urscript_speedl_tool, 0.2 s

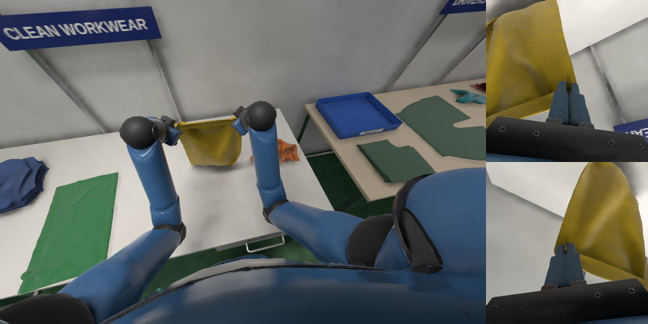R -12 440 491, -25 69 68, -67 38 -63, 4. L -247 438 442, -5 69 72, -87 -38 31, 6. Base. Head -12 55. Camera 1622, 0 82 57, 100 0 0

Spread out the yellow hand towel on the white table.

speedl(in_tool([-0.004, -0.005, -0.012, 0.00, 0.00, 0.00]), a=5) # right
rq_move(255) # right
speedl(in_tool([-0.005, 0.007, -0.004, 0.00, 0.00, 0.00]), a=5) # left
rq_move(236) # left
set_base([0.000, 0.000, 0.00])
set_head([0.00, 0.00])
